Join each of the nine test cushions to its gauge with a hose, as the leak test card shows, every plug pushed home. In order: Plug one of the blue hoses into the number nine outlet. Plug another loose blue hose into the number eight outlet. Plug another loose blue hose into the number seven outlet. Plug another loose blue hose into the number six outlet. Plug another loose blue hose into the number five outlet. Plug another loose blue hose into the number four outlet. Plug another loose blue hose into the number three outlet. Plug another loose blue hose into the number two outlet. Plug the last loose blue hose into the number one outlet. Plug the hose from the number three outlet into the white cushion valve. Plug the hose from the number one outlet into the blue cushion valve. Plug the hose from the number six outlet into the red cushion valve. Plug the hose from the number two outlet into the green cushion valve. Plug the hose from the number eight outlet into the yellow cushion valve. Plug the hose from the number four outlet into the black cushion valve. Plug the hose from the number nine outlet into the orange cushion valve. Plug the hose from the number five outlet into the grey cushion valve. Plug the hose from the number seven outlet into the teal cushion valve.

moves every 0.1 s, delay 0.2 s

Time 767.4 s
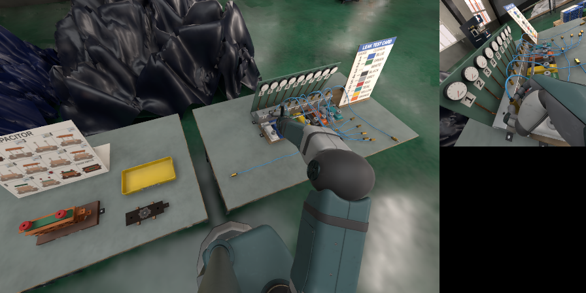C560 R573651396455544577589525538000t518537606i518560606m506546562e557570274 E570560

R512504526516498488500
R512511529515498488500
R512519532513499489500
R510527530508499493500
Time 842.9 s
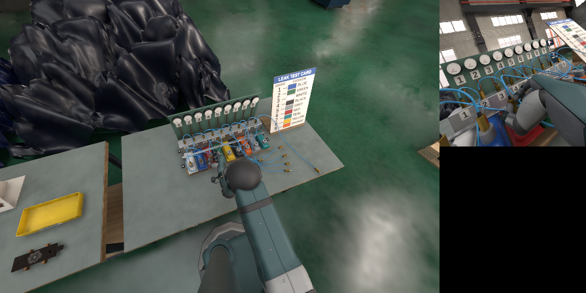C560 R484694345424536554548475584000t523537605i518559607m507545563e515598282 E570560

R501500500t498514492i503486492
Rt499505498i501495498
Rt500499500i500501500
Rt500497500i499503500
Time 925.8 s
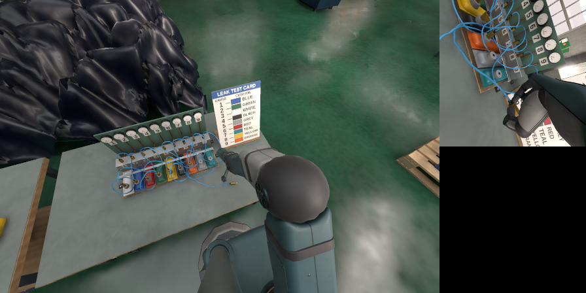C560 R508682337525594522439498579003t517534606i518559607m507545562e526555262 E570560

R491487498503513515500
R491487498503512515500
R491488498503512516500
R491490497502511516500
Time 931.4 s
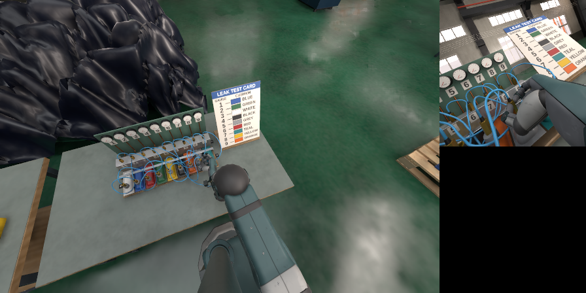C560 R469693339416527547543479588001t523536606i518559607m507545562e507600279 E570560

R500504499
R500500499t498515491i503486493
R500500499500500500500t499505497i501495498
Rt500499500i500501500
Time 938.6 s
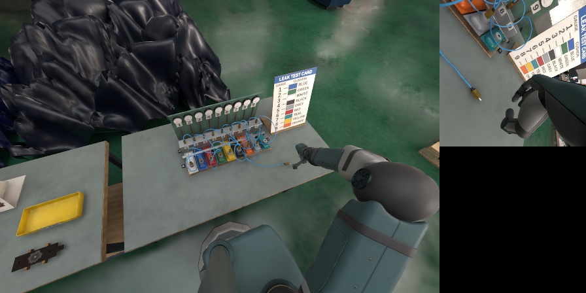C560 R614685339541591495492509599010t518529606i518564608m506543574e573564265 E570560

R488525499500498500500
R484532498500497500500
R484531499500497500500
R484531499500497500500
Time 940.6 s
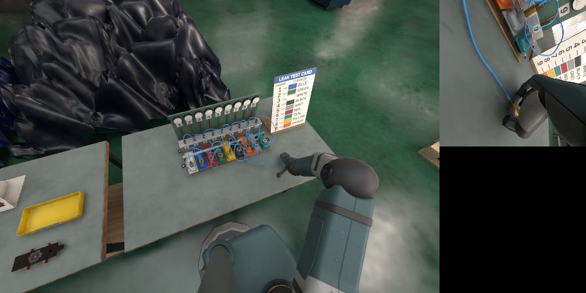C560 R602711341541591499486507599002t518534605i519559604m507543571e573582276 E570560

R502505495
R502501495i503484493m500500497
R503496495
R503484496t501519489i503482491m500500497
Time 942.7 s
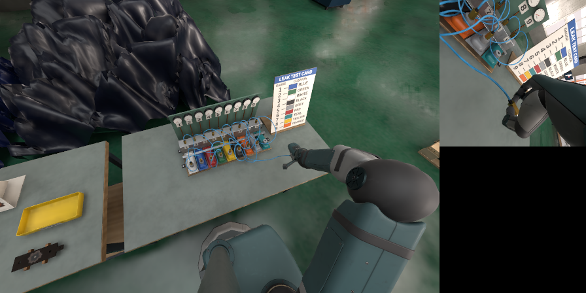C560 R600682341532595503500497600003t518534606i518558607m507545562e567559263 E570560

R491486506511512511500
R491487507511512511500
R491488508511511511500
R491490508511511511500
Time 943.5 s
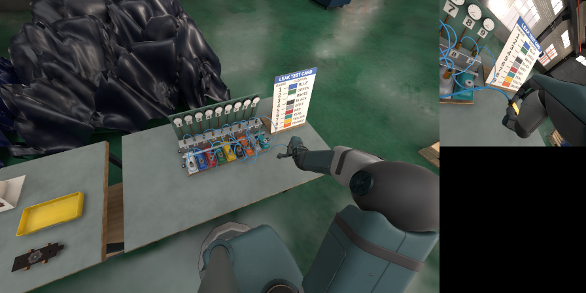C560 R592672348506596527539473588003t518534606i518558607m507545562e564556261 E570560

R489496509511509513500
R489496508512509513500
R489497508512508514500
R488498509511508514500
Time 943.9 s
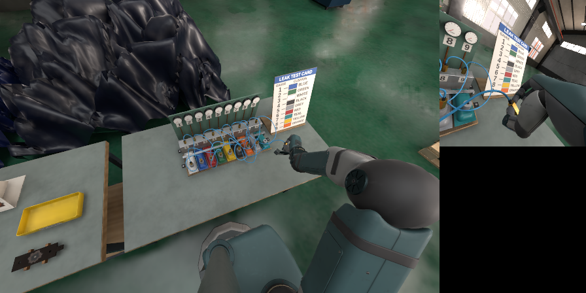C560 R587669352493590542555468577003t518534606i518558607m507545562e563557263 E570560

R487499510511507514500
R487499509511506514500
R488500509512506515500
R488500509512506515500
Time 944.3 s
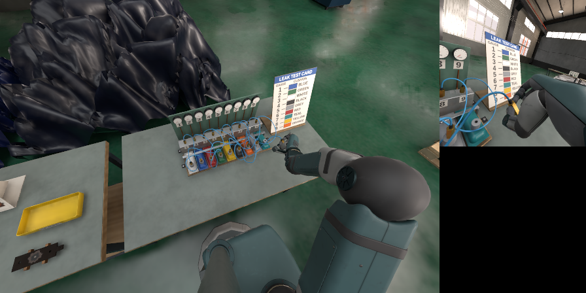C560 R582668356481580557569469565003t518534606i518558607m507545562e561560266 E570560

R488501510511505515500
R488501510511505516500
R488502511511504516500
R488505512511504516500
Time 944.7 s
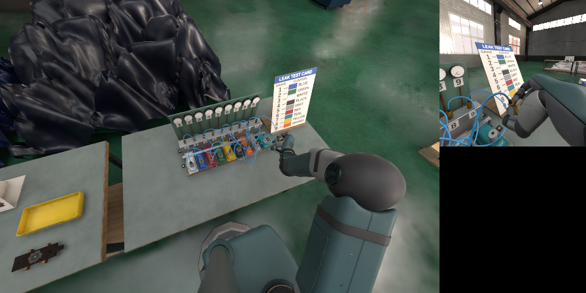C560 R576667361470564571580476555003t518534606i518558607m507545562e560565270 E570560

R488511514510503516500
R489517516510503515500t501510495i502491495m500500501
R494526517507502511500t501509496i502492496
R498533517504501506500t501510495i502491495
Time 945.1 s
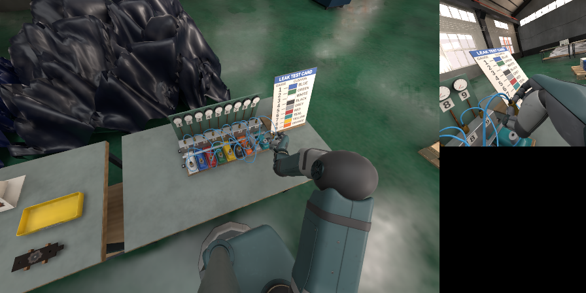C560 R571670367462545581587488548003t518534606i519558607m507545562e559574276 E570560

R501536516
R503534514t501513493i501490494
R503522508500500500500t501515492i502488493
Rt502517491i503486492
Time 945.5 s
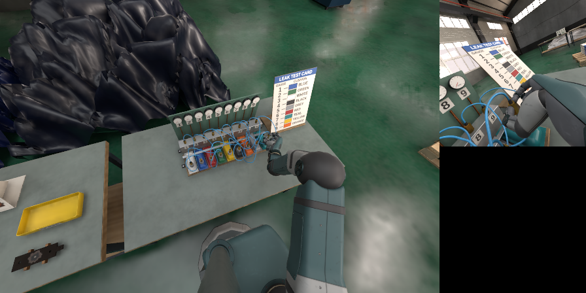C560 R570683374459537583588493547003t519533607i519558606m507545563e559590282 E570560

Rt502516491i503487492
Rt501511494i502490494m500500499
R501500500t500508496i501492496
hold
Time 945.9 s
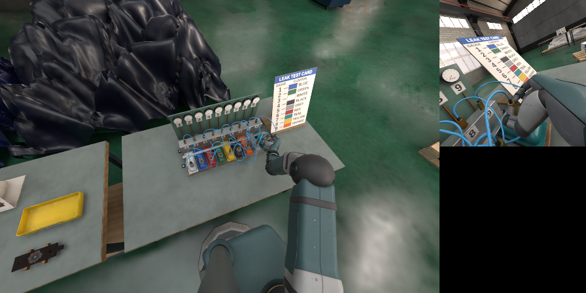C560 R570687376459537584588492546003t519534606i519558606m507545563e559592283 E570560

R500502500t500509496
R501505499501500499500
R501508499501500498500
R501507500
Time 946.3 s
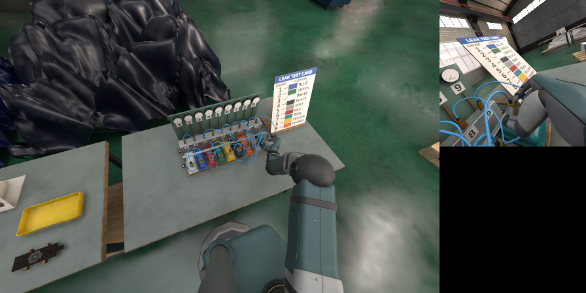C560 R570687376459537584588492546003t519533607i519558606m507545562e560593283 E570560

R500506500
R500505500501500500500
R500505500
Rt501512494i502491495m500500501
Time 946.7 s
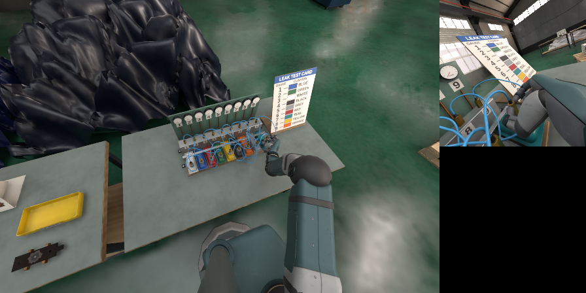C560 R571690376460537584588490546003t519533607i519558606m507545562e560596284 E570560

Rt500514493i502489494
Rt501516492i503487493
Rt501517490i503485491
R500504499500500498500t501520488i504483489
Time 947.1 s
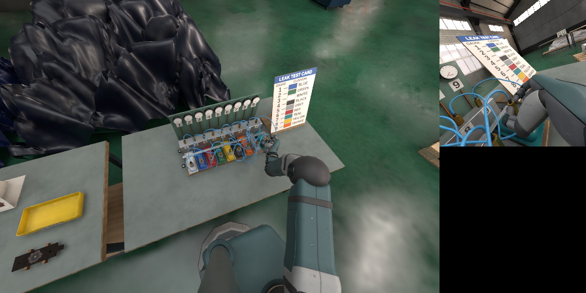C560 R571690376460536584588490546003t519534607i519558606m507545563e560596284 E570560

R499506499502499494500
R499509499503499493500
R499512499503499495500
R500513499502500497500
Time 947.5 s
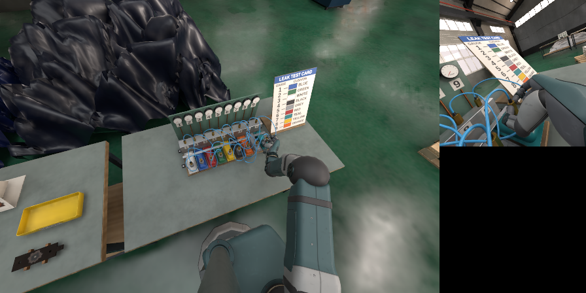C560 R571691376461536585587483547002t520535606i519558606m507545563e560599284 E570560

R500515499501500497500
R500514499501500498500t498517490
R499511500500500499500t498518489i504483490
hold
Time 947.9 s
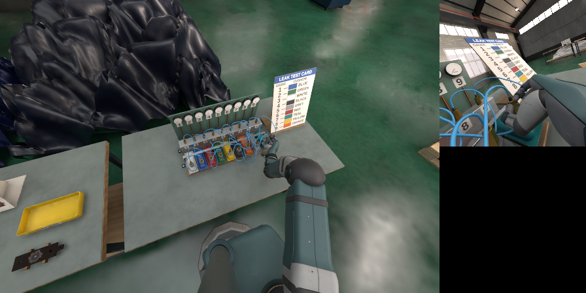C560 R571694376462535586586478547001t523536605i519558606m507545563e560603285 E570560

hold
R500505499
R500501500t499513493i503487493
R500501500t499505498i501495498
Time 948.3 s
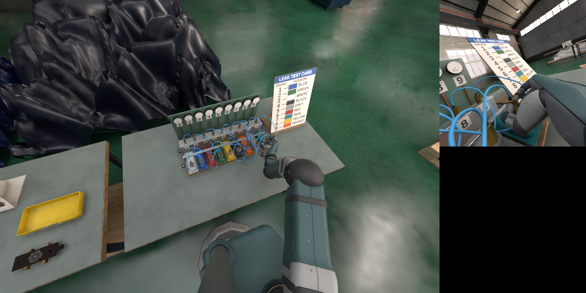C560 R571694376462535586585477547001t523536605i518558606m507545563e560603285 E570560

R500501500t500499500i500501500
Rt500497500i500503500
Rt500495499i500504499
Rt497494501i499506500m500499505
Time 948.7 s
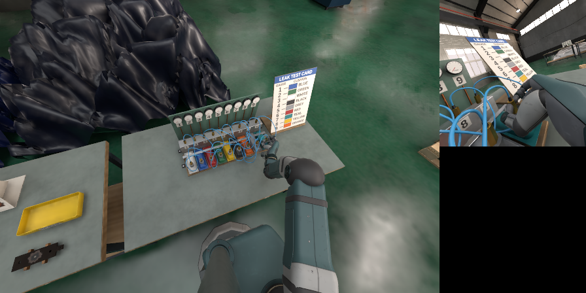C560 R571693376462536585585478547003t523534605i518560607m507545563e560602285 E570560

Rt495495502m500499506
Ri499503501m500500506
R501499498t497500500m500500506
R506495486500501500500m500499505
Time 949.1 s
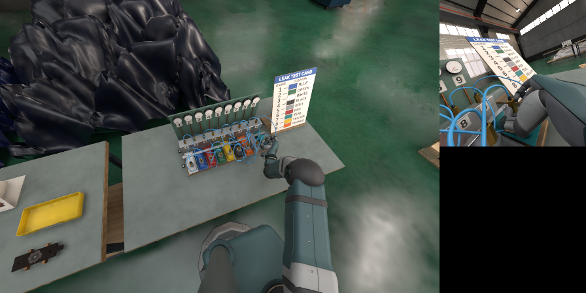C560 R571694376462536585585478547012t520528607i518566607m507544568e560602285 E570560

R511488473500503500500
R511476466500503500500
R507466465498503500500
R496462464495501501500m500500501
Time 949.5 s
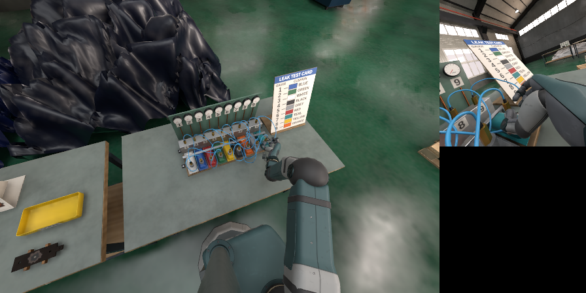C560 R574689367465536586587478544012t518528606i517566607m507543573e562595283 E570560

R484463462492499502500
R476465462490497503500
R473466463489497503500
R471467463488496503500
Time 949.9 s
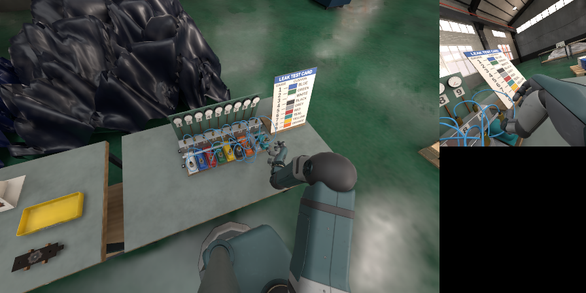C560 R571676353465543583587483546012t518528606i517566607m507543574e560572275 E570560

R470467463488496503500
R470467463488495503500
R472469466488495502500
R481480478
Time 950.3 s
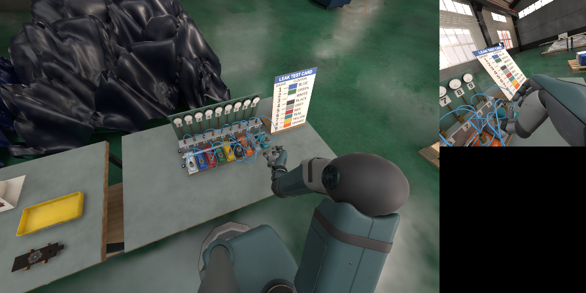C560 R560663337459554574585495552012t518528606i517566607m507543574e553551259 E570560

R491492491
hold
hold
R499500500499500500500
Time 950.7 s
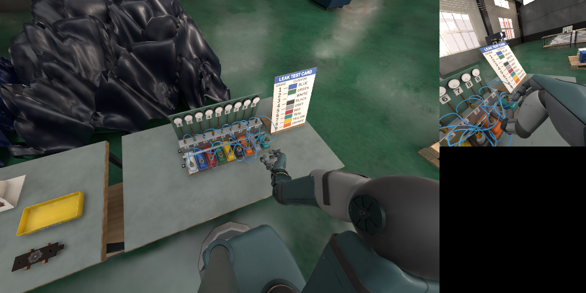C560 R554656329455559567584500555012t518528606i517566607m507543574e550543251 E570560

hold
hold
hold
hold
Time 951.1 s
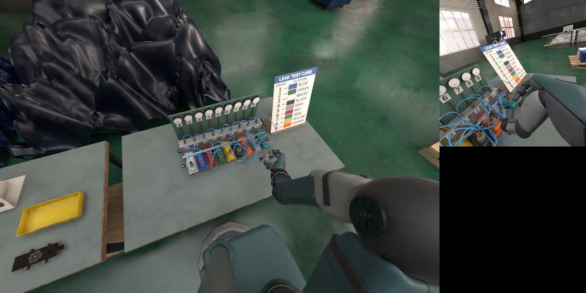C560 R554656329455560567584501555012t518528606i517566607m507543574e550543251 E570560

hold
hold
hold
hold
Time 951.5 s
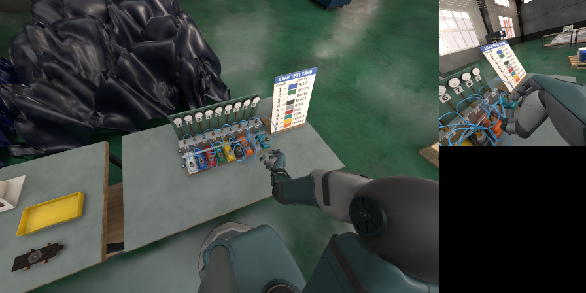C560 R554656329455560567583501555012t518528606i517566607m507543574e550543251 E570560

hold
hold
hold
hold
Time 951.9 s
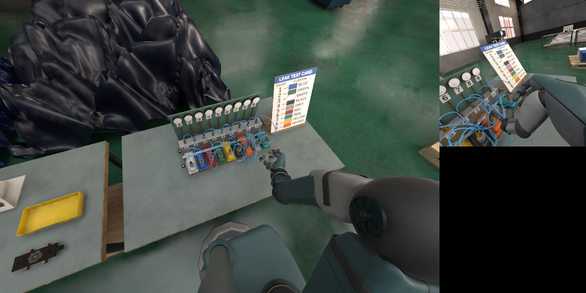C560 R554656329455560567583501555012t518528606i517566607m507543574e550543251 E570560

done
